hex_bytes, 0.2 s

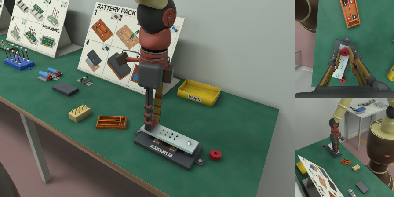R 22 382 485, 0 100 0, 26 0 97, 28. Base. Camera 452, 2 55 84, 100 -4 0

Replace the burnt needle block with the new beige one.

8097FD7FE7FF7FF2C3D56800800800
